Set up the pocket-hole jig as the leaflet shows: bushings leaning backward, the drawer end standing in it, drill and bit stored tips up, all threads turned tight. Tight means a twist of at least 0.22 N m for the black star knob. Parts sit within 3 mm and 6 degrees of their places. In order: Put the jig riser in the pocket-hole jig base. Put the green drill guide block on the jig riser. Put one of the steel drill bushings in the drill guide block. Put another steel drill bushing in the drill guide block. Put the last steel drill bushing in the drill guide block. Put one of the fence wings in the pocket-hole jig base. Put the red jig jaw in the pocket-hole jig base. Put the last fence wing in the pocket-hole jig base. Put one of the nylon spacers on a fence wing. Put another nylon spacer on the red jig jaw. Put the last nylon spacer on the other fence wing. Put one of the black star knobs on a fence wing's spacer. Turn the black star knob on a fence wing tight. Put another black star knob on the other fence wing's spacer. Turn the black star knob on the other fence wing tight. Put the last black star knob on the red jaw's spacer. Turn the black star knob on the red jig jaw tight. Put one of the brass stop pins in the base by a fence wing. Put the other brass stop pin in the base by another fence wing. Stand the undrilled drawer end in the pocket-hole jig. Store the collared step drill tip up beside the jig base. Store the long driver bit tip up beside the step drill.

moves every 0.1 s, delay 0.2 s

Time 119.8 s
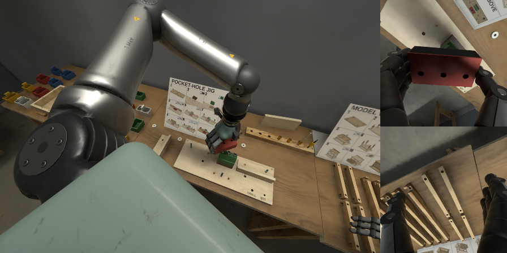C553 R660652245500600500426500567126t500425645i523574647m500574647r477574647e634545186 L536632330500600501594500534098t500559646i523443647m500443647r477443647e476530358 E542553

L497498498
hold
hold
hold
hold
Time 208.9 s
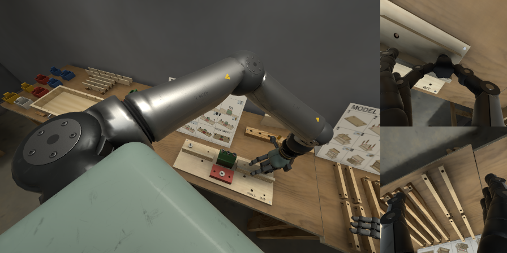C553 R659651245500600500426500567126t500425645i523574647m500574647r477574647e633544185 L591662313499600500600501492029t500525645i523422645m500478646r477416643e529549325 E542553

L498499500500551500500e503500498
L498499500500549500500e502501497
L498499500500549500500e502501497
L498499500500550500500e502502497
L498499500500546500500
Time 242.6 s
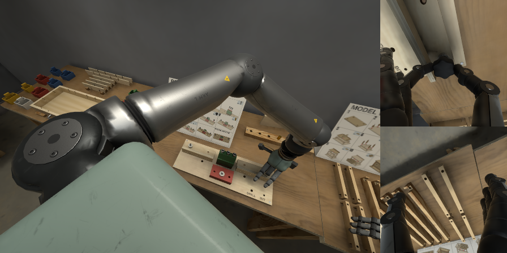C553 R659652245500600500426500567126t500425645i523574647m500574647r477574647e633544185 L591663313500600500576500565028t500524644i523414642m500478646r477422645e529550325 E542553

L497498502500551500500e501502499
L498498502500550500500e501504499
L498498502501550500500e502502498
L498498502501552499500e501500499
L498498502500540499500
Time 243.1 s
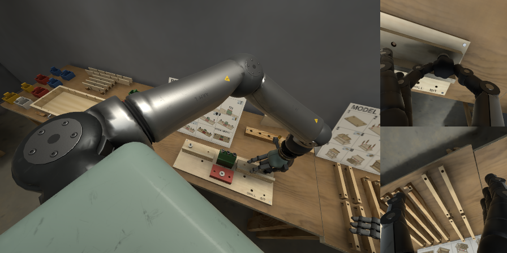C553 R659651245500600500426500567126t500425645i523574647m500574647r477574647e633544185 L591663313499600500597501475028t500524644i523414642m500478646r477422645e529549325 E542553

L498498501500519500500
L498498501
hold
hold
L499498501500510499500e500506502
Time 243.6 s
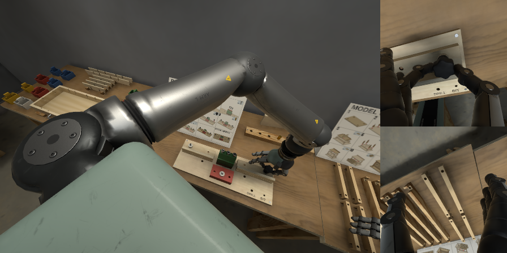C553 R659651245500600500426500567126t500425645i523574647m500574647r477574647e633544185 L591663313499600500576501435028t500524644i523414642m500478646r477422645e530548325 E542553

L499498501500519499500
L498498501500522500500
L499498501500520500500e503501498
L498498500500513500500
L498498500
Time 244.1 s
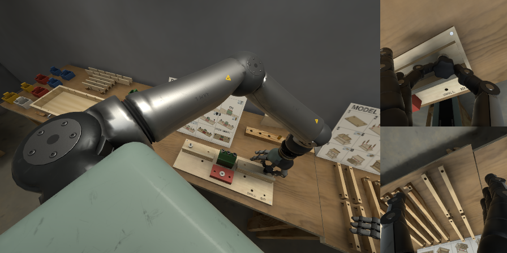C553 R659651245500600500426500567126t500425645i523574647m500574647r477574647e633544184 L591662313499600500556500417028t500524645i523414642m500478646r477422645e530548325 E542553

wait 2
Lt500484495m500524491
Lt500494499m500509498
Lt500501500m500500501
Lm500499500
Lt500501499
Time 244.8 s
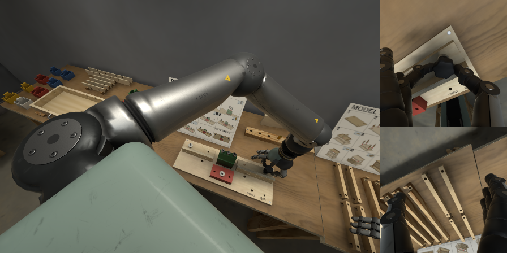C553 R659651245500600500426500567126t500425645i523574647m500574647r477574647e633544185 L591662313499600500551500414030t500525645i523414642m500478647r477422645e530549325 E542553

Lm500499499
Lt500502499m500498499
Lt500507500i500495496m500492500r500492496
Lt500509500i500491494r500484491
Lt500506500i500487491r500483490
Lt500503500i500489492r500484490
Lr500489492
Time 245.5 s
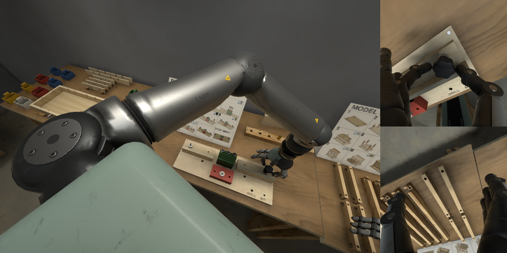C553 R659651245500600500426500567126t500425645i523574647m500574647r477574647e633544185 L591662313499600500550500413042t500531644i523411639m500471646r477416642e530549325 E542553

Li500496497r500493494
Li500496497r500496496
hold
hold
L498497500
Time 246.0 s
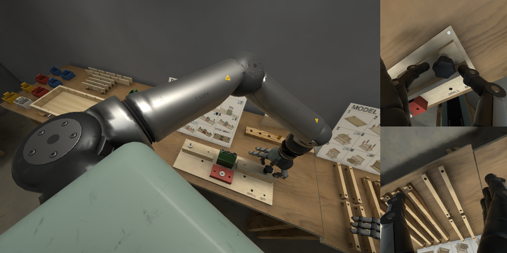C553 R659651245500600500426500567126t500425645i523574647m500574647r477574647e633544185 L591662313499600500550500413048t500534644i523400632m500468647r477399631e530549325 E542553

L496486501500498500500
L492474503500496500500
L479471511500491499500
L466473519500486500500
L460475522500484500500
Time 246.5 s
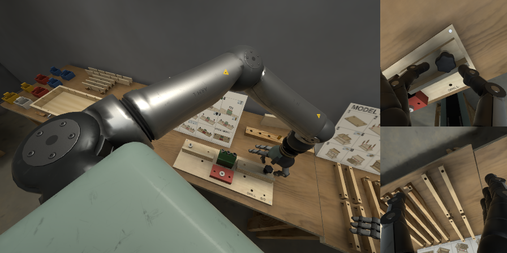C553 R659651245500600500426500567126t500425645i523574647m500574647r477574647e633544185 L590657314499600500552500415048t500534644i523398629m500468647r477398629e528545327 E542553

L459475522500484500500
L459476522500484500500
L460477521499484501500
L460477521499485501500
L460476521500485500500
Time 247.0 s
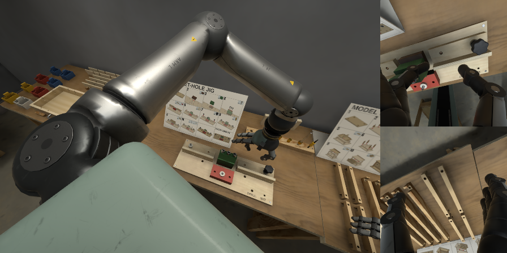C553 R660651245500600500426500567126t500425645i523574647m500574647r477574647e634544184 L570643325500600501575500434048t500534644i523398629m500468647r477398629e508535344 E542553

L459476522500484500500
L460478521500484501500
L467487517500487501500
L477496512500490500500
L488501506
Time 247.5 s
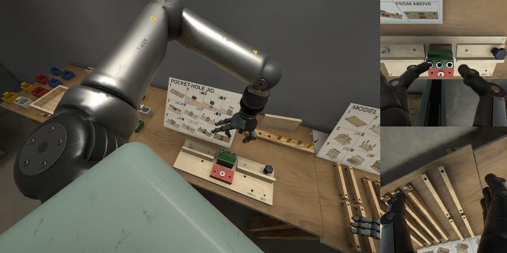C553 R660651245500600500426500567126t500425645i523574647m500574647r477574647e634544184 L549631336500600500591500459048t500534644i523398629m500468647r477398629e484528354 E542553

L496500502500499501500
hold
hold
hold
B502508500
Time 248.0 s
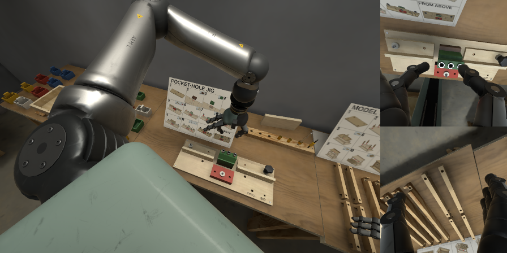C553 R660651245500600500426500567126t500425645i523574647m500574647r477574647e634544184 L543630340500600500594500467048t500534644i523398629m500468647r477398629e478528356 E542553

B505521500
B509535500
B511546501
B513554501
B514556501
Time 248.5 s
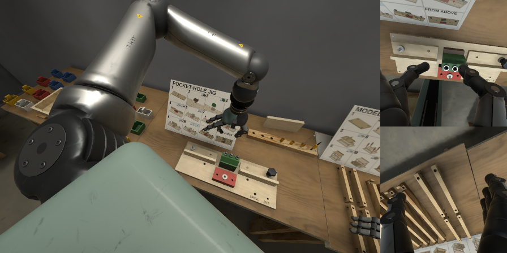C553 R659652246500600501426499567126t500425645i523574647m500574647r477574647e630544190 L542629341499600501594501467048t500534644i523398629m500468647r477398629e474528361 E542553

B514554501
L501498496500500500500 B511547500
B509537500
B506526500
B503512501
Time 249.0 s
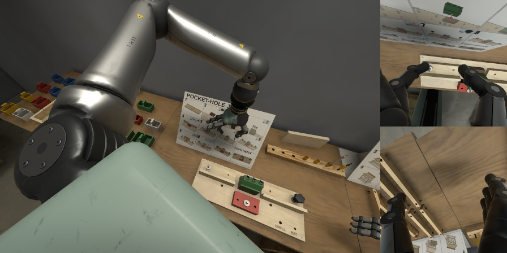C553 R660651244500600500426500567126t500425645i523574647m500574647r477574647e635544183 L543630339500600500594500467048t500534644i523398629m500468647r477398629e479528354 E542553

hold
hold
hold
hold
hold
